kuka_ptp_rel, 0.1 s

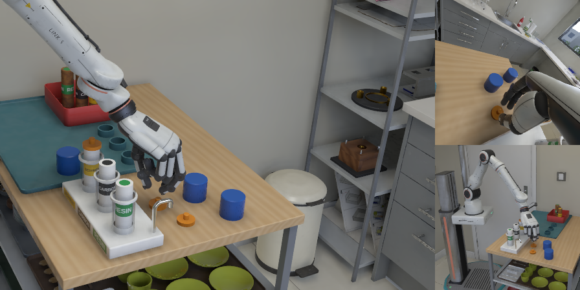R joints 22 27 113 -77 24 93, 605 -282 65, 1 1 -100, 55 -84 0, 20, tips 21 46 176, 33 86 178, 9 87 178, -14 58 94, -31 55 84. Torso joints 556. Base. Camera -385 -1318 915, 67 58 -46, 68 -73 8

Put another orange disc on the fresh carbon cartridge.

PTP_REL {A1 0.00, A2 0.23, A3 -0.27, A4 0.54, A5 0.20, A6 -0.53}
